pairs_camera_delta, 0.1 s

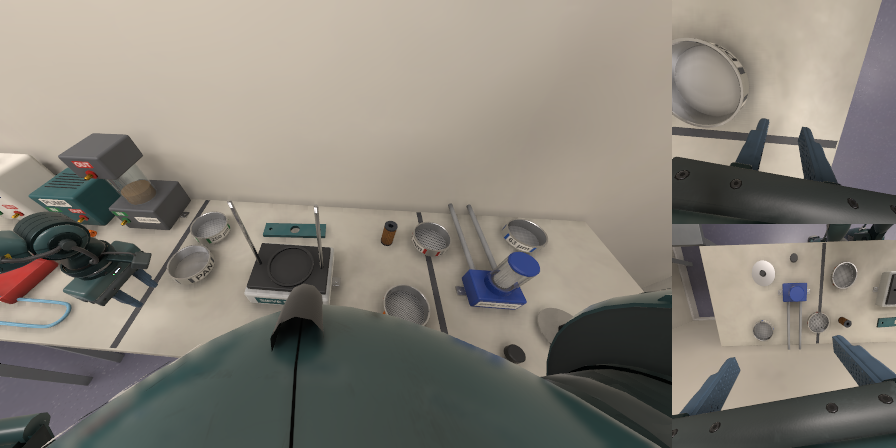R 441 -202 182, 0 64 77, -99 9 -8, 110. L -433 153 502, 0 65 76, -20 74 -64, 36. Base. Head -7 50. Camera 557, 0 -64 -77

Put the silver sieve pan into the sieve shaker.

R: position x=+0 y=+0 z=+0 | L: position x=+4 y=-5 z=+3 rotation rx=+0.0 ry=+0.3 rz=+0.4 | base forward=+0 left=+0 turn_left=+0.0 | head pan=-0.1 tilt=+0.0
